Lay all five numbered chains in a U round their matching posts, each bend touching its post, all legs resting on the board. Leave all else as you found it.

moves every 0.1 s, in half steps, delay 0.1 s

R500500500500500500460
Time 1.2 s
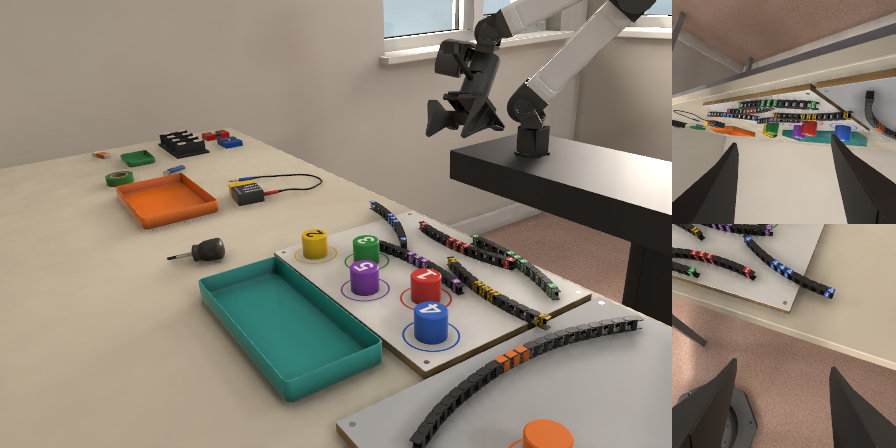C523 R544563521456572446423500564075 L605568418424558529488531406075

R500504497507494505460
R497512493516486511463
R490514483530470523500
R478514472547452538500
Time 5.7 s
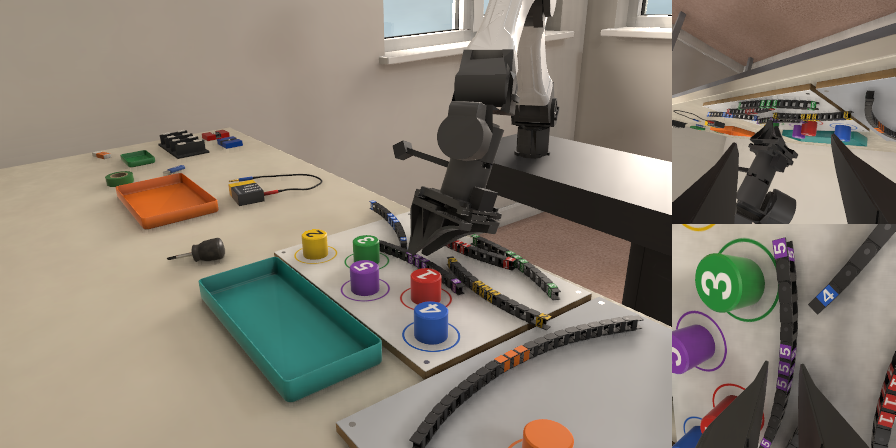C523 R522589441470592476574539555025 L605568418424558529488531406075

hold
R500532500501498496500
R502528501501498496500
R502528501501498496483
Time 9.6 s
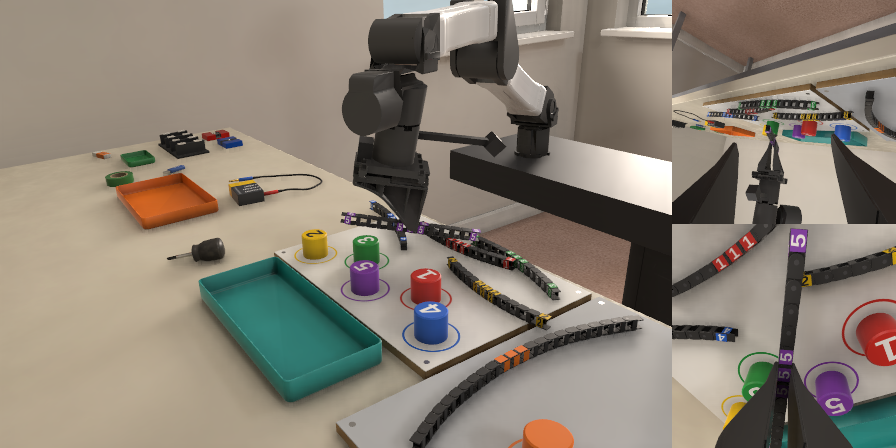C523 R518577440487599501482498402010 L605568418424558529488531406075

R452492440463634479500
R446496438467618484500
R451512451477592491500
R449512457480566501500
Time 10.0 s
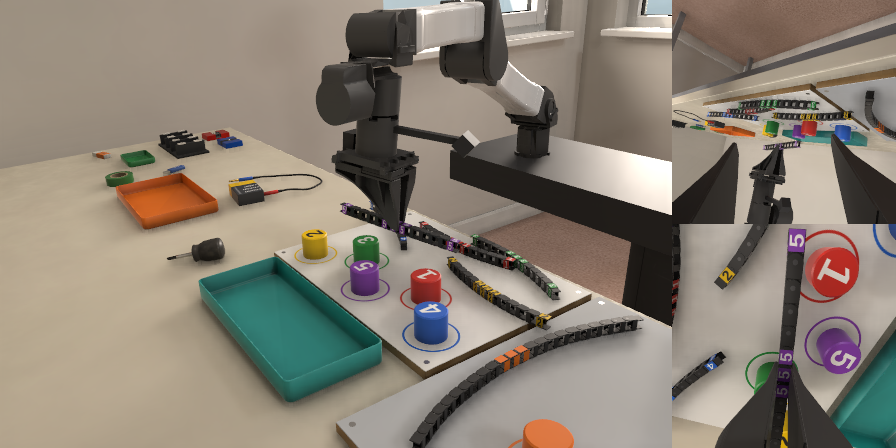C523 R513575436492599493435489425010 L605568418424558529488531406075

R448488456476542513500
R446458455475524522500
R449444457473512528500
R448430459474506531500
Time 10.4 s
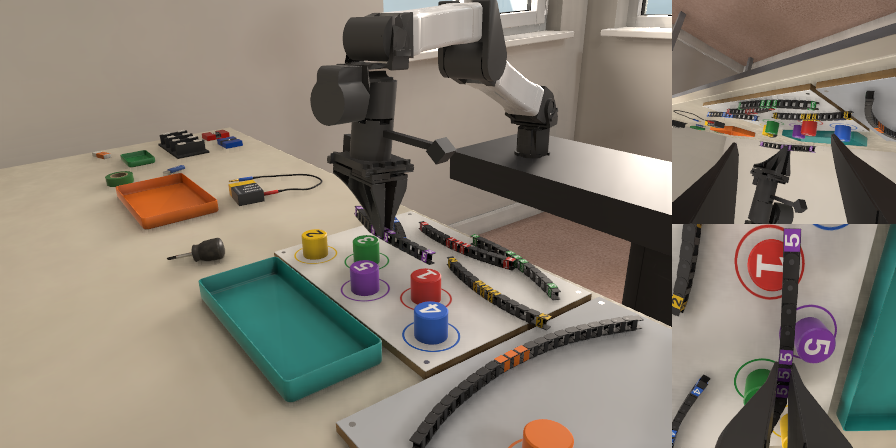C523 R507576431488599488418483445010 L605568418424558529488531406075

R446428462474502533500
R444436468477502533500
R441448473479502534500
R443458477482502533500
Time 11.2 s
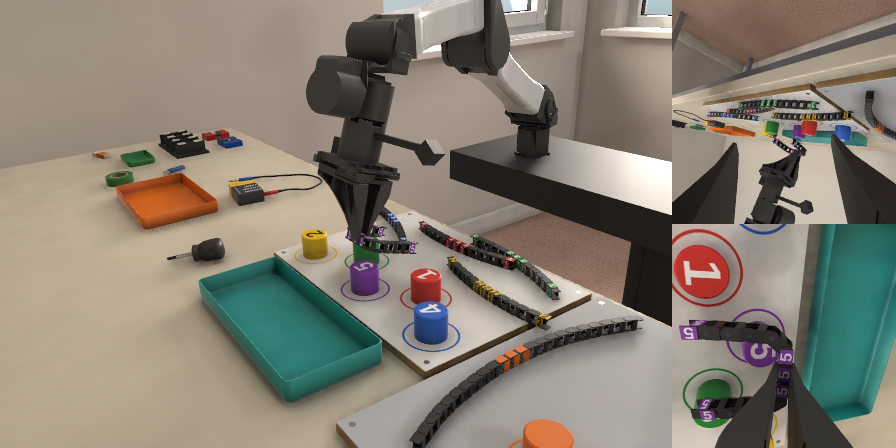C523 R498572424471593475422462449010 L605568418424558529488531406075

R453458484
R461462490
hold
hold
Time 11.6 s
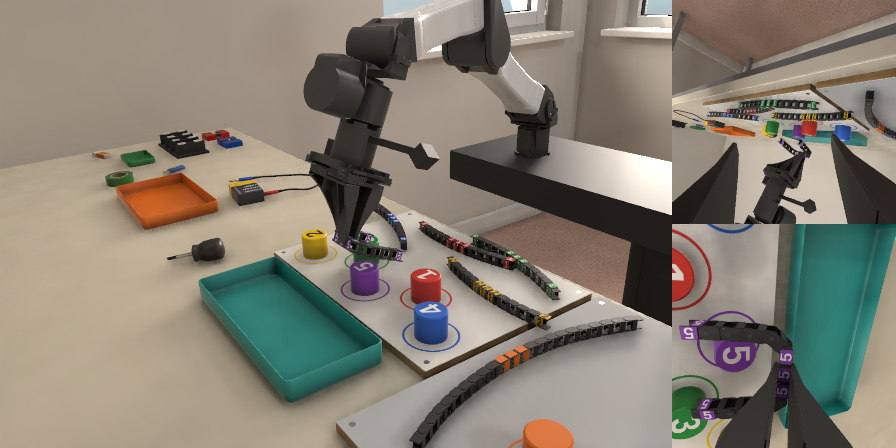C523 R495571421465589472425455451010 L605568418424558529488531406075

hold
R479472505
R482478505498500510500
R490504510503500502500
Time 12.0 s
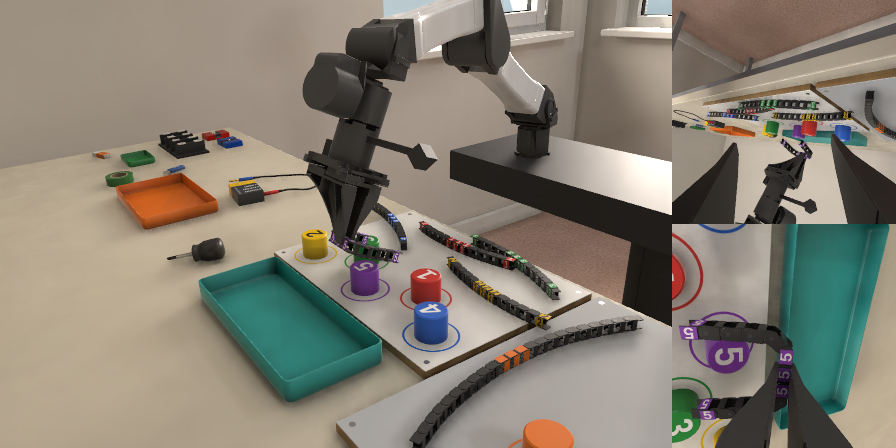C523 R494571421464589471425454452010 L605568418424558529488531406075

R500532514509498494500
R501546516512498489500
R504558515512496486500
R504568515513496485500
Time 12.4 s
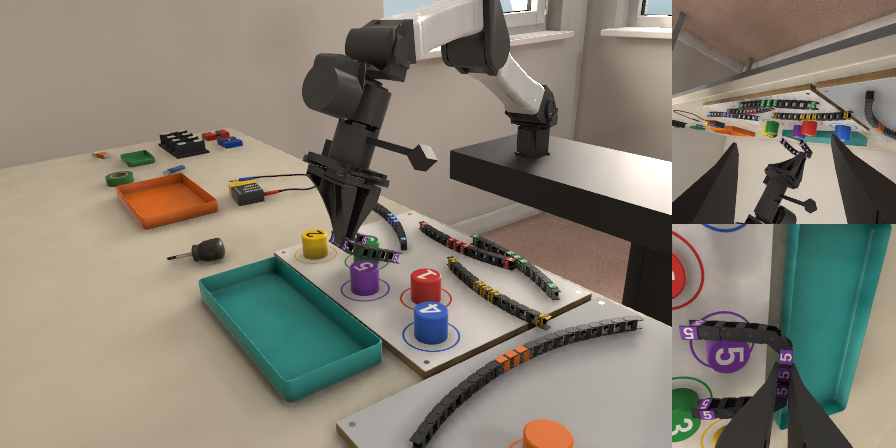C523 R494573420465589471426455451010 L605568418424558529488531406075

R507572517513496482500
R509568516511498484500
R506562512509498484500
R508556510508498486500
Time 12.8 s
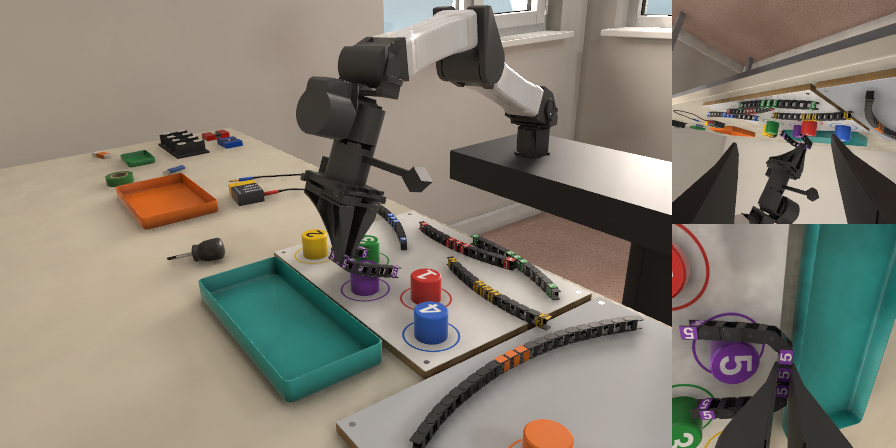C523 R494581422469592476424461448010 L605568418424558529488531406075

R507554507508498486500
R502544504505498489500
R502536504504500491500
R504528505
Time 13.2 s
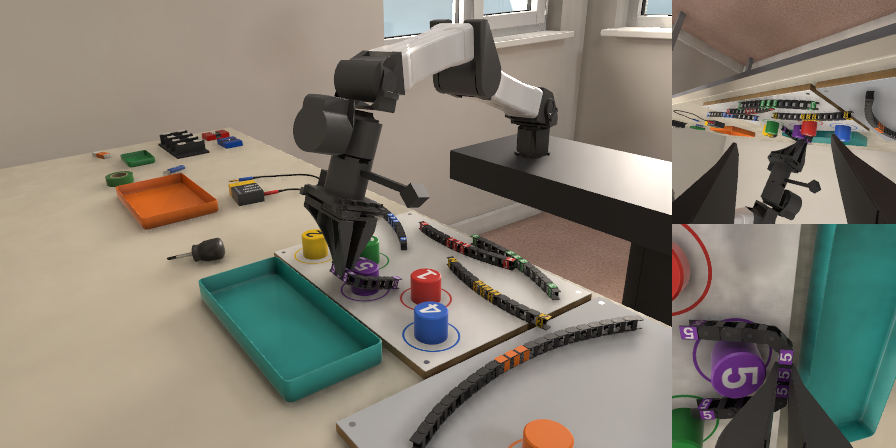C523 R494584421471593477423463448010 L605568418424558529488531406075

hold
hold
hold
hold
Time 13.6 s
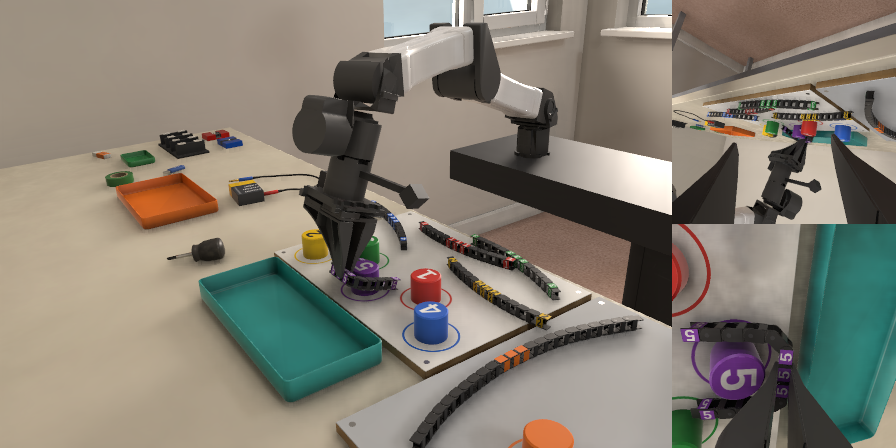C523 R494584421471593477423463448010 L605568418424558529488531406075

R504524508503500492510
R503524507503500492508
hold
hold
hold
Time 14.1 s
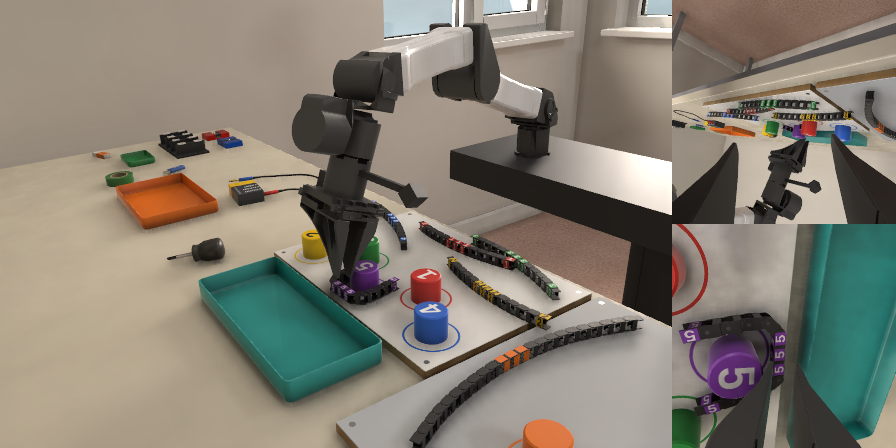C523 R493584421471593476423463448018 L605568418424558529488531406075

hold
R507526507
hold
hold
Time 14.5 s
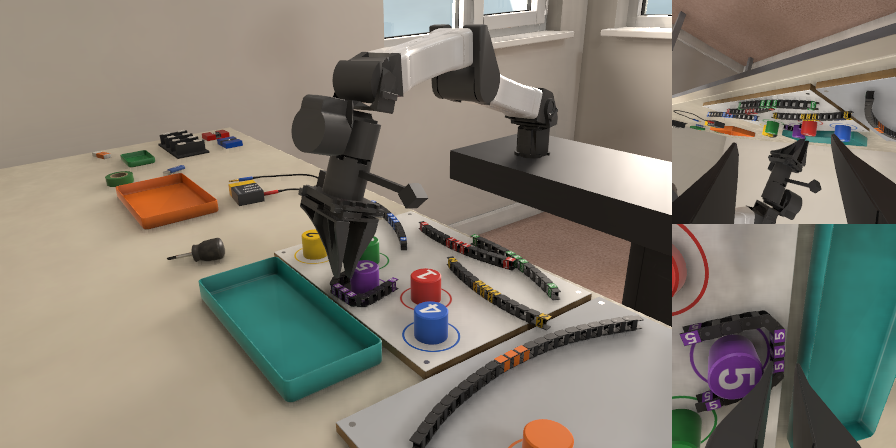C523 R493584421471593477423463448018 L605568418424558529488531406075

R493452485489496512500
R485396470479492530500
R483398469481478541500
R478408468488458552500
R471438468501430562500
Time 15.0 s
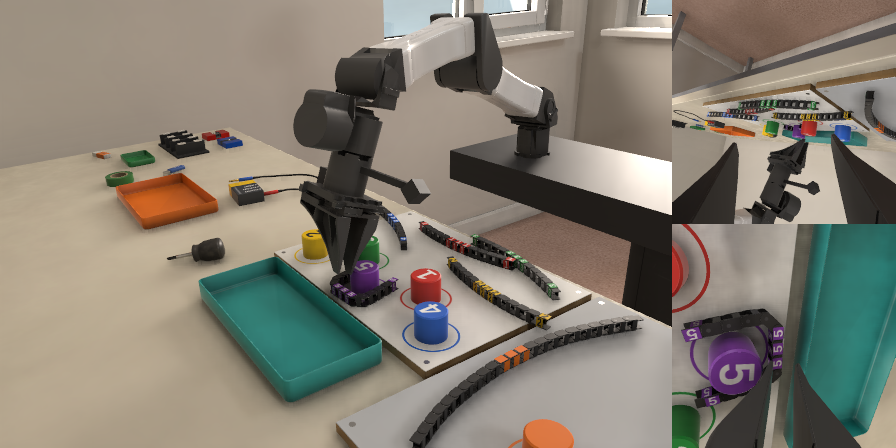C523 R494582421468591474428459444018 L605568418424558529488531406075

R471486475521408568500
R479530488542390569500
R488550504560380568500
R489560509568376567500
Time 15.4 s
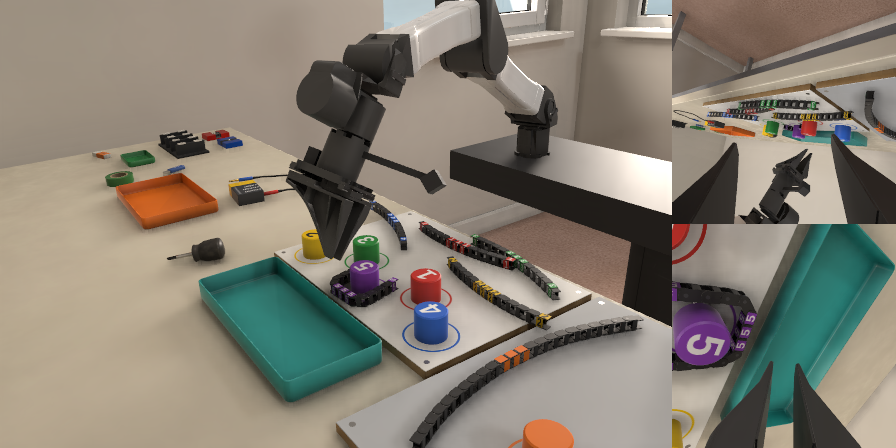C523 R491576418455582464471449419018 L605568418424558529488531406075

R489570512576376565500
R477548501572380568500
R468518490564386569500
R469498478551404563500
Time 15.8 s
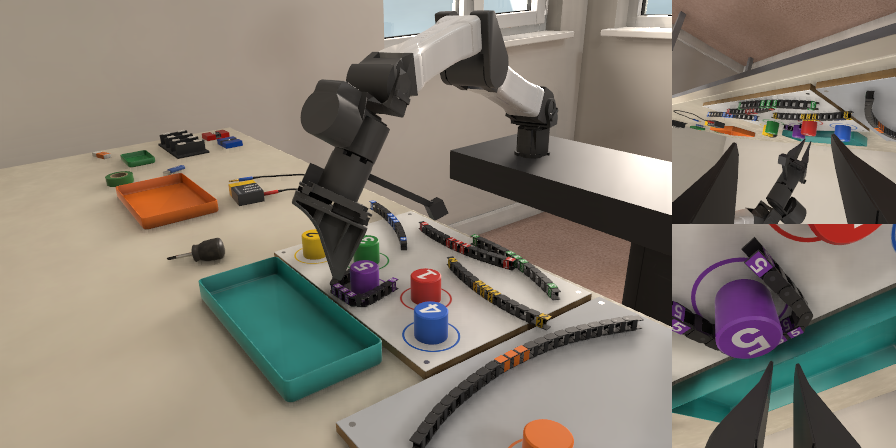C523 R491583419452580464530476408018 L605568418424558529488531406075

R475492473538424554500
R482500480527448538500
R488508486
hold
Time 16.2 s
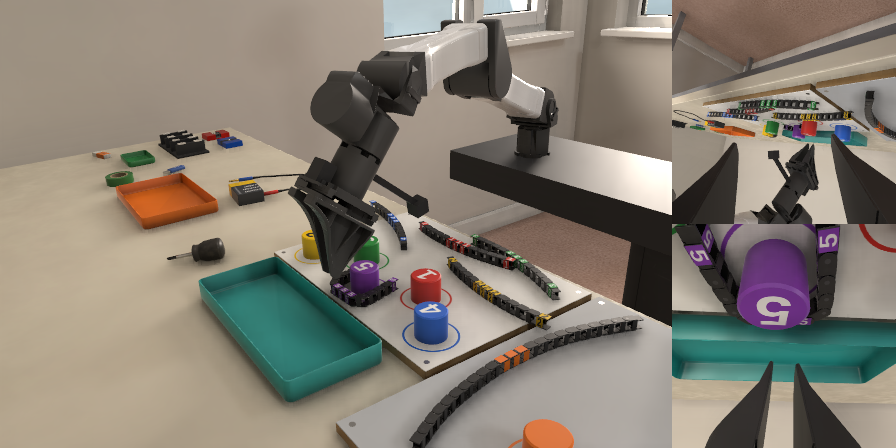C523 R489580416449575459559497420018 L605568418424558529488531406075

R488516496
hold
hold
R491532503502502501534
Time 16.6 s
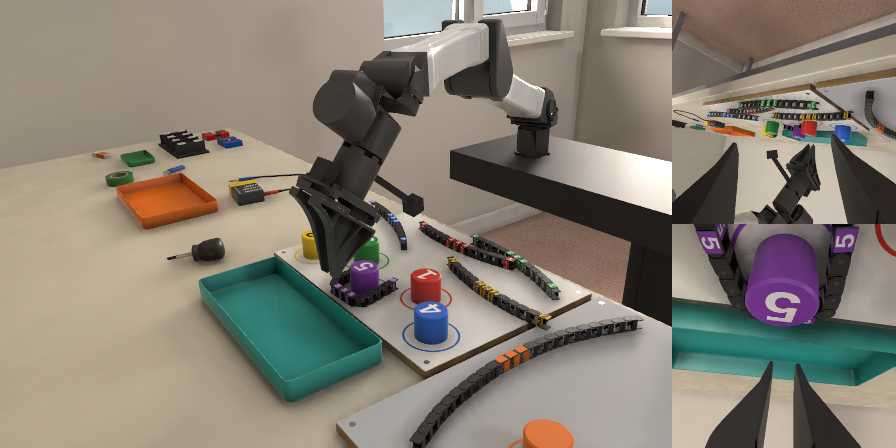C523 R489580416448575459562500422018 L605568418424558529488531406075

R493548507501504496500
R497568508501504491500
R504584505501504488500
R500584503499504487500
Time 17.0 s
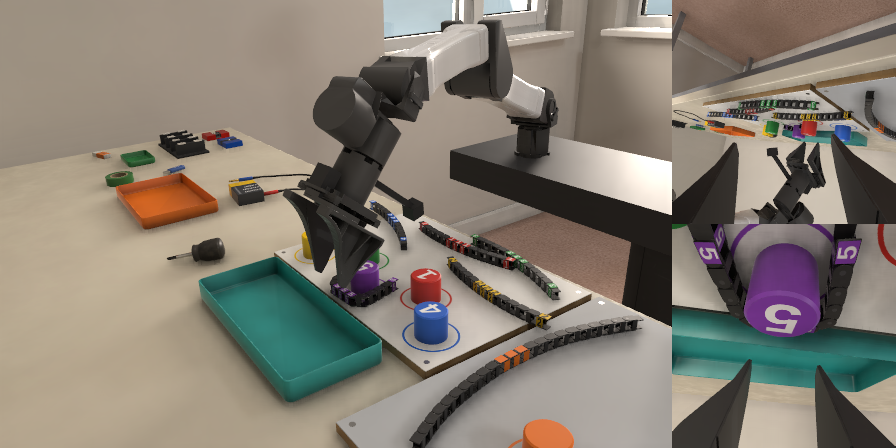C523 R488583416449576459562499421052 L605568418424558529488531406075

R499576504498504489500
R502530497492502494500
R510478490487500498500
R529464493491498496500
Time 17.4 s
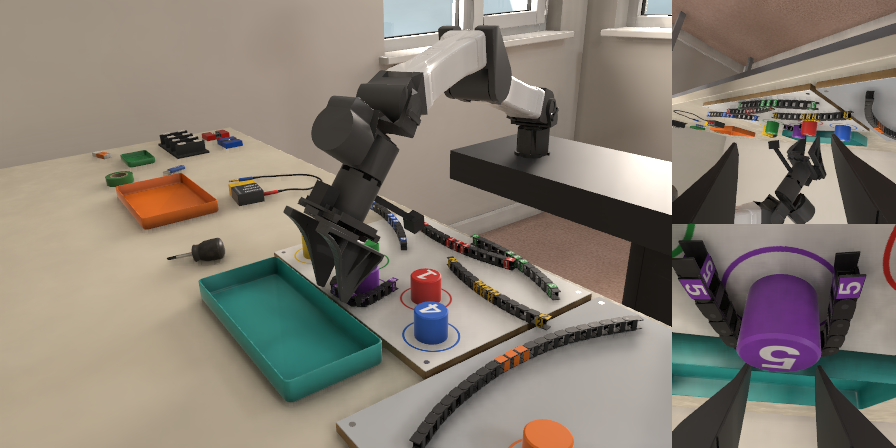C523 R489590417451577461561498421052 L605568418424558529488531406075

R551462504497496491500
R558476521503498485500
R557486530507498483500
R550490525506498485500
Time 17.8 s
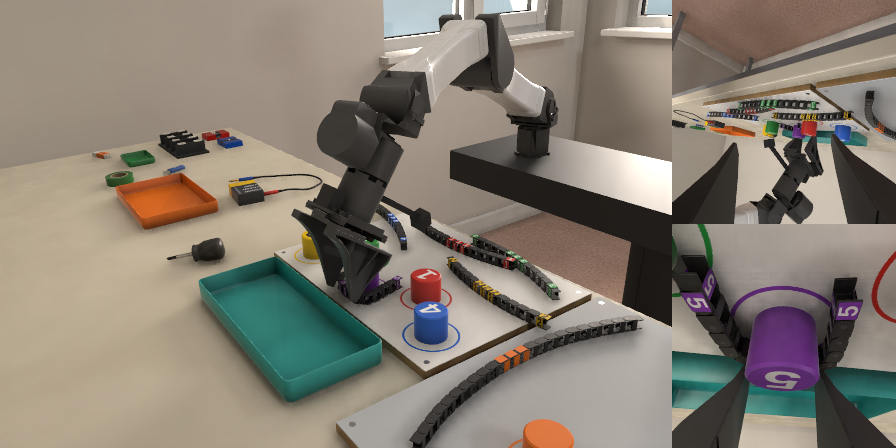C523 R494589420454580462561498421052 L605568418424558529488531406075

R545490516505498486500
hold
R534488507
hold
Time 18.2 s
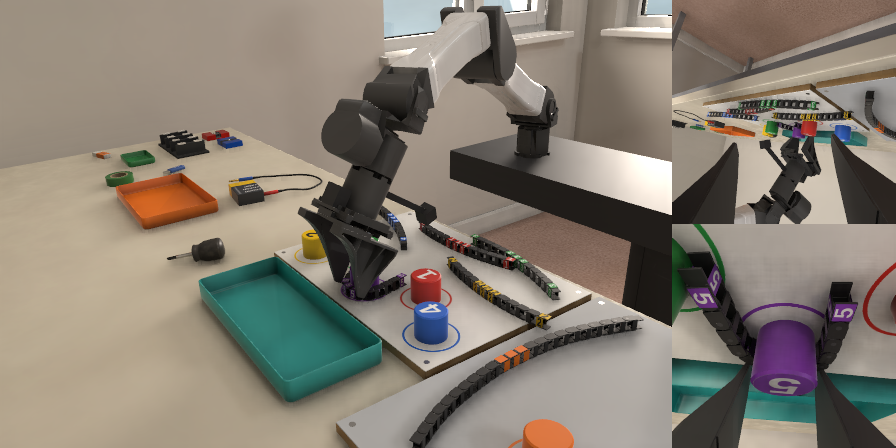C523 R495589421455582463561498421052 L605568418424558529488531406075

hold
hold
R526478501499498494514
R520470499496498495500
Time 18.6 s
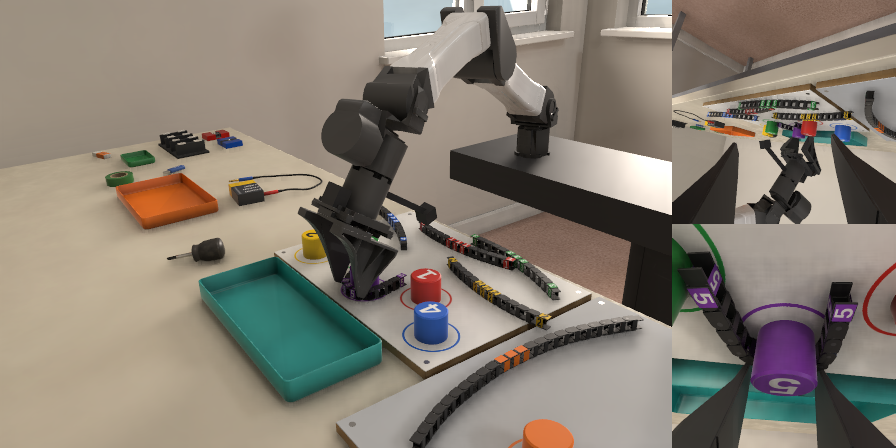C523 R495589421455582463561498421058 L605568418424558529488531406075

R524470500
R527466499495498494500
R532462503495498494500
R539462507496498492500
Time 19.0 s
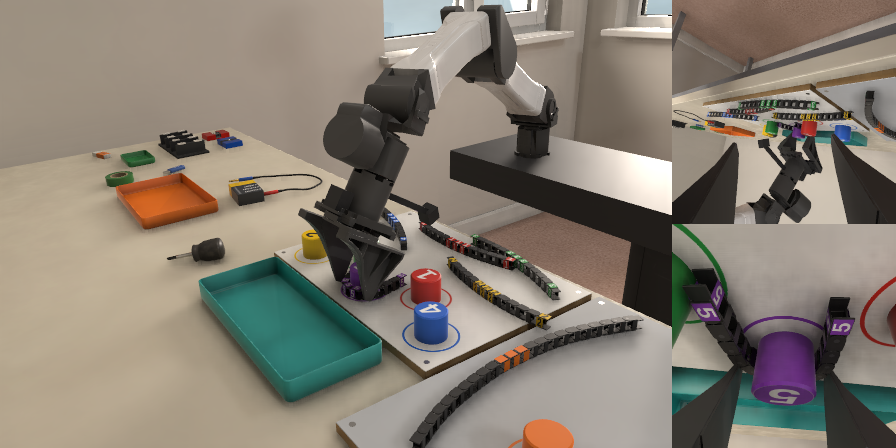C523 R497590423457583465561498420066 L605568418424558529488531406075

R551468518501498488500
R563474529506498485500
R569462534507498483500
R571442538508498481500
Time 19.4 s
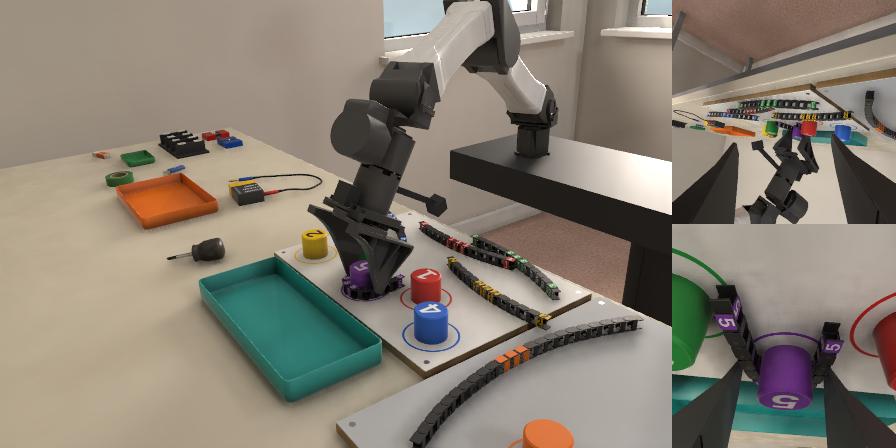C523 R501590426460585467561497420066 L605568418424558529488531406075

R566422534509498480500
R558410528510498478500
R548420522512500476500
R538434512509500480500
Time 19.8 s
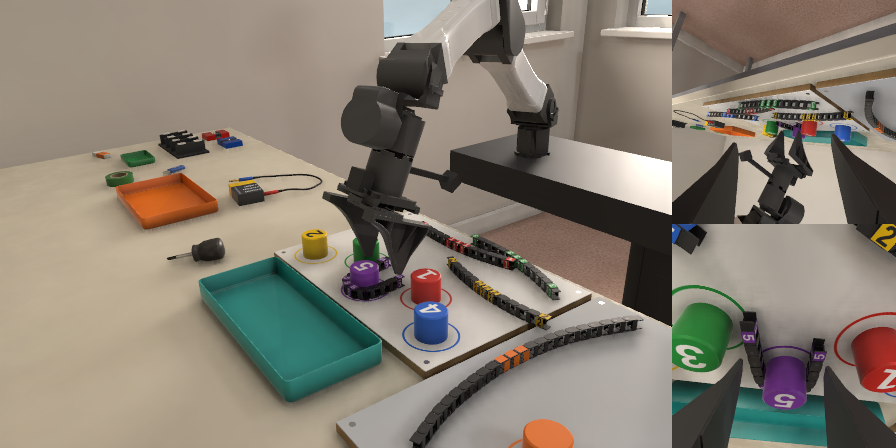C523 R508583432468591473561498421066 L605568418424558529488531406075

R533462508508500481500
hold
hold
hold
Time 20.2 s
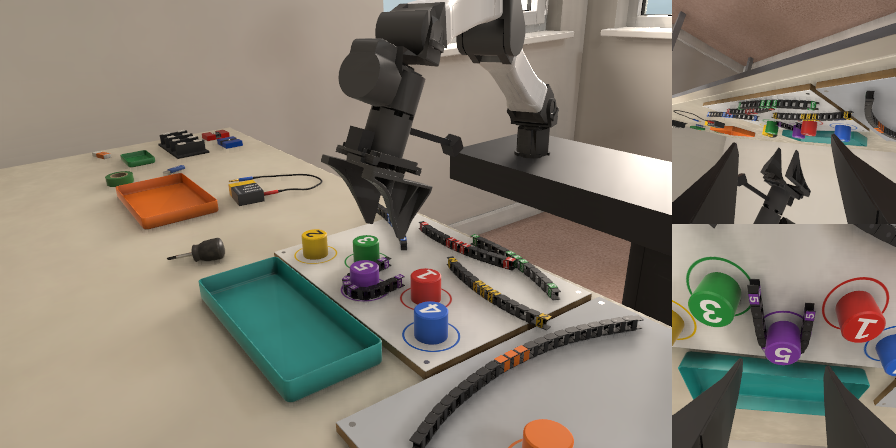C523 R509574432469591473561496421066 L605568418424558529488531406075

R489526495501506498509
R453518480492512511500
R443536473491514513500
R448562473494516513500
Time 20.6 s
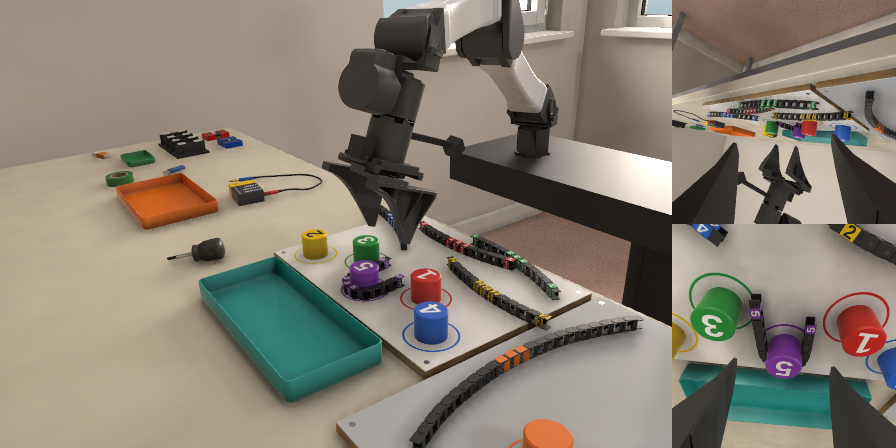C523 R508576432469591474559497419075 L605568418424558529488531406075

R458586483500514507500
R469598495502514504500
R476594500
R481586503
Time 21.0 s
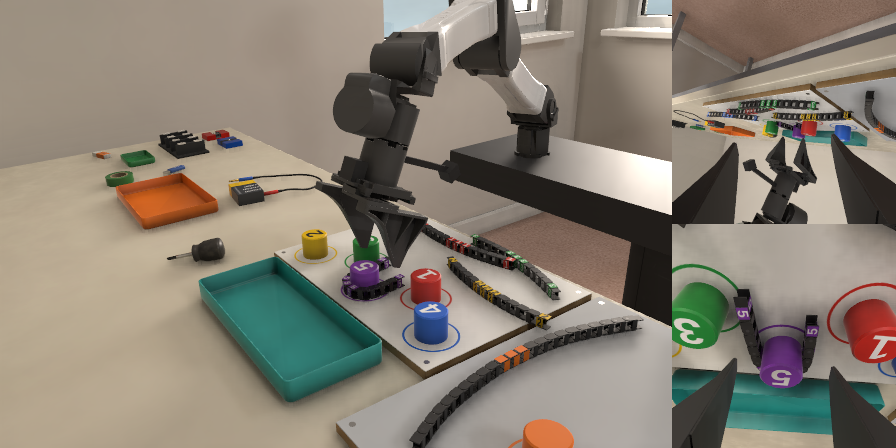C523 R505585429467591474556497417075 L605568418424558529488531406075

R485576507504508501500
R490570510506506499500
R492558514
R492548514
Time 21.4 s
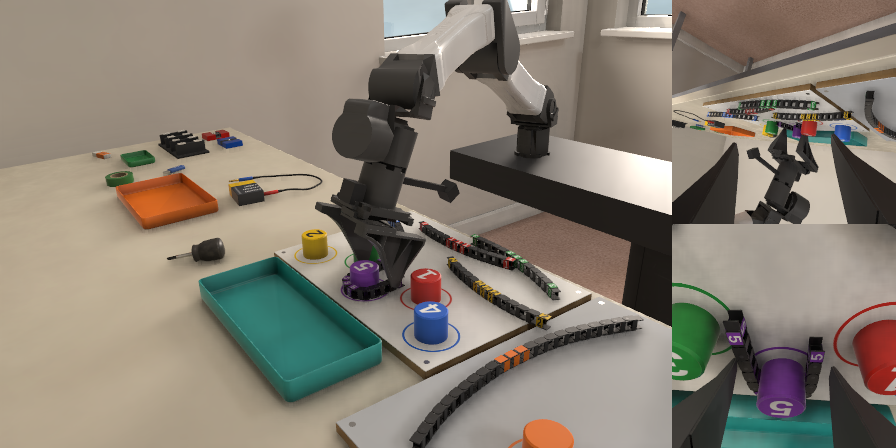C523 R505591429467591475556497417075 L605568418424558529488531406075

hold
hold
R491484489494502508486
R494448474488500514500
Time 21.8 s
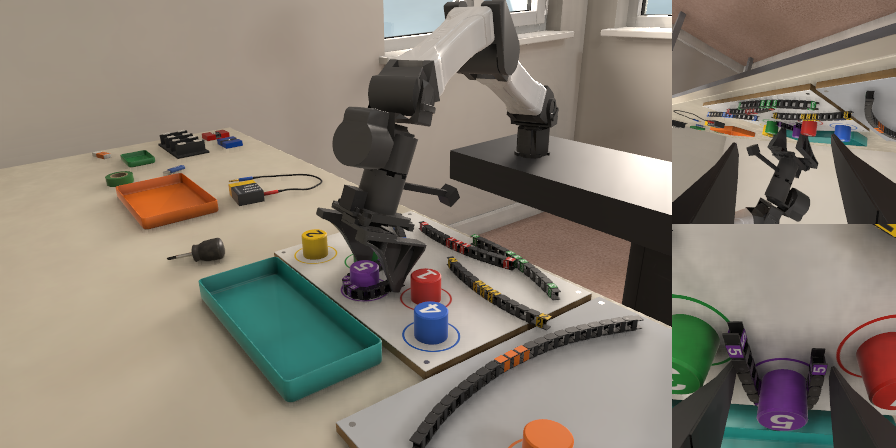C523 R505592430467591476555498417064 L605568418424558529488531406075

R498448472
R501456481
R512462494493502510500
R524462507497502505500
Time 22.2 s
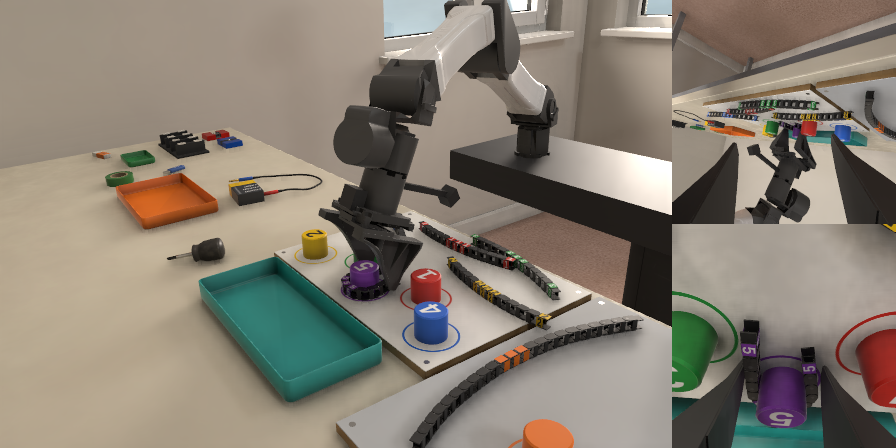C523 R507591429467591474556497417061 L605568418424558529488531406075

R531442515499502502500
R531420515498500499500
R524412514501502496500
R521416522504502488500
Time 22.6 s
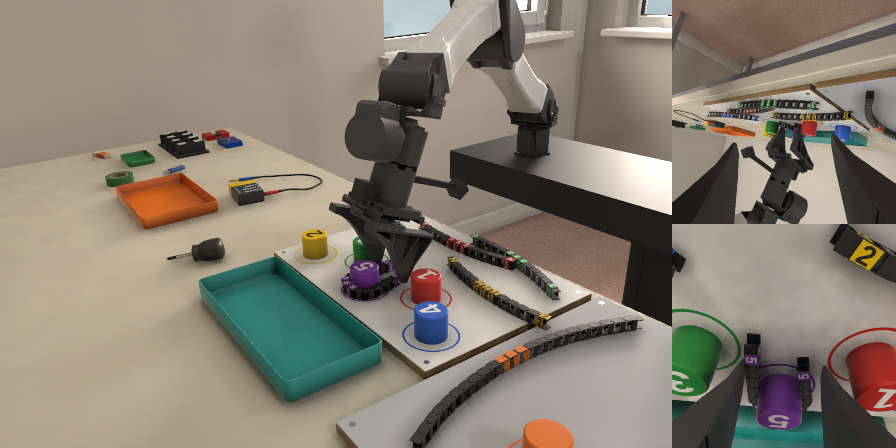C523 R510587431468591475557497418061 L605568418424558529488531406075

R513430519505504486500
R506442512
R508466510
hold
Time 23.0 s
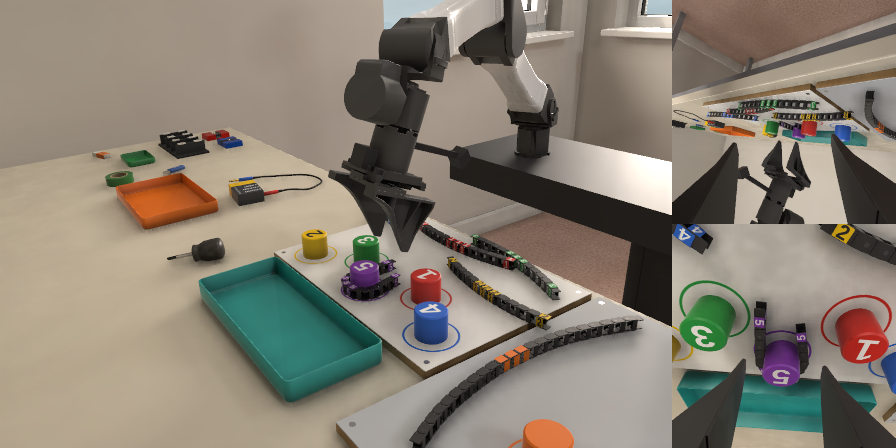C523 R510576431468591474556496417061 L605568418424558529488531406075

hold
hold
R518518498506488492464
R529524486507472493500
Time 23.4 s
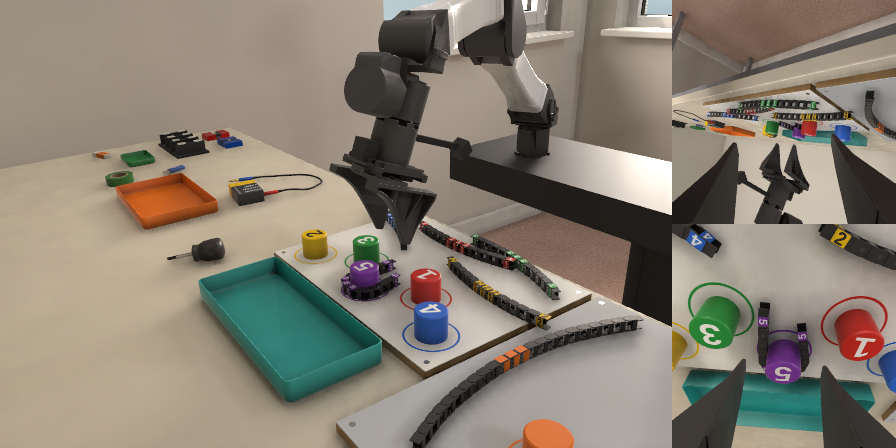C523 R511577433470593477556497417060 L605568418424558529488531406075

R544530479512446494500
R556536476515424493500
R573530468515400496500
R579516460510384500500
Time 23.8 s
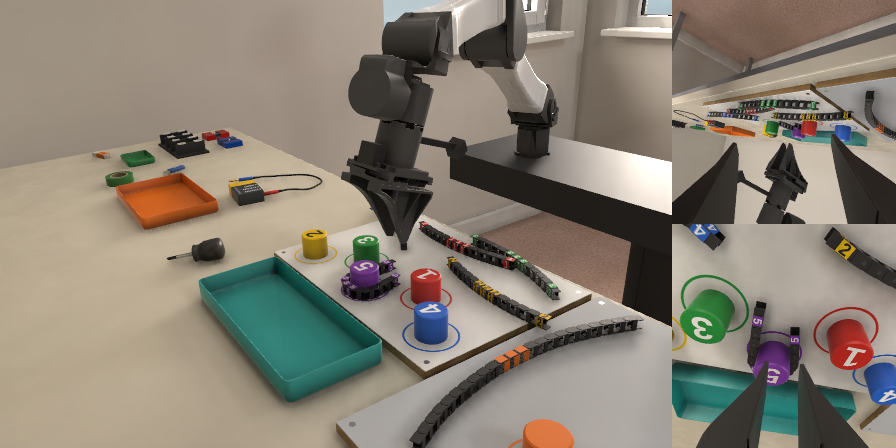C523 R514578430474593474570500429025 L605568418424558529488531406075

R579494450500374507500
R574478442491368513500
R577478439484366516500
R577472432477366518500
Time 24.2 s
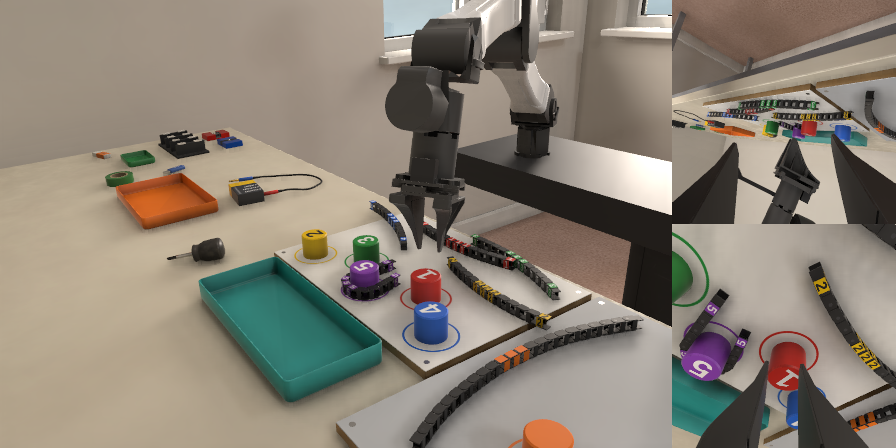C523 R527581425491594468598503482025 L605568418424558529488531406075

R571464423469374520500
R567466425466386518500
R559476444470408511500
R548488466481432503500
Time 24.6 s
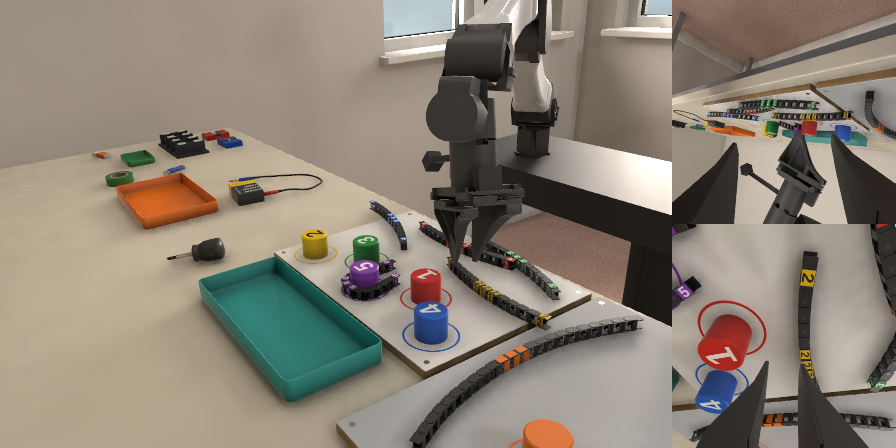C523 R537581418506592460594508533025 L605568418424558529488531406075

R534488480
R520480482487472501500
hold
R510476485
